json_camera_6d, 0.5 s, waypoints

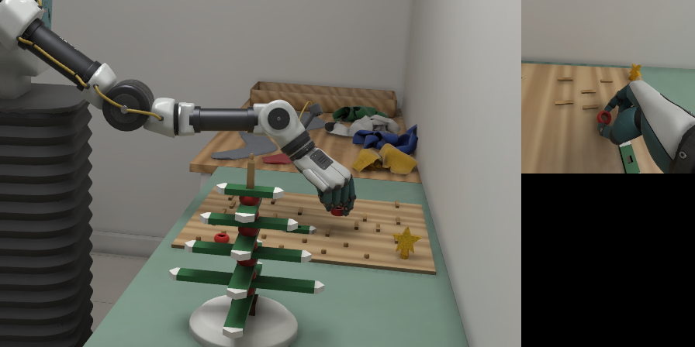R 158 70 1489, 17 84 51, 78 21 -60, 12, tips 15 27 124, 15 65 125, 7 44 64, -10 42 57, -22 41 52. Base. Camera 513, 5 -96 -27
{"arm": {"position": [0.158, 0.070, 1.489], "rotation": [0.607, -0.498, 0.619, 0.776, 0.206, -0.596], "gripper": 0.012, "thumb": [0.015, 0.027, 0.124], "index": [0.015, 0.065, 0.125], "middle": [0.007, 0.044, 0.064], "ring": [-0.010, 0.042, 0.057], "little": [-0.022, 0.041, 0.052]}, "base": [0.000, 0.000, 0.000]}

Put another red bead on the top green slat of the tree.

{"arm": {"position": [0.128, 0.016, 1.400], "rotation": [0.722, -0.461, 0.517, 0.662, 0.239, -0.711], "gripper": 0.000, "thumb": [0.016, 0.044, 0.119], "index": [0.017, 0.050, 0.120], "middle": [0.007, 0.045, 0.063], "ring": [-0.011, 0.043, 0.056], "little": [-0.021, 0.041, 0.052]}, "base": [0.000, 0.000, -0.001]}
